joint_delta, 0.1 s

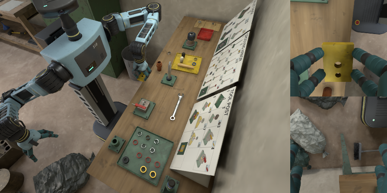R joints -64 26 89 140 -97 115 75, 123 -484 1016, 0 0 -100, 0 100 0, 112, tips 19 -66 131, 19 66 131, -19 66 131, -19 -66 131. L joints 93 53 -96 137 -91 87 -91, 320 136 986, 0 1 -100, -100 -9 0, 38, tips 19 26 131, 19 -28 131, -19 -28 131, -19 27 131. Torso joints 729. Base. Camera 726 -406 1741, -34 45 -83, 87 49 -9

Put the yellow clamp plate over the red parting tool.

R500500501504501501503500t500500500i500500500m500500500r500500500 L500505500501500499496485t500484495i500525492m500524493r500477492 B492468487
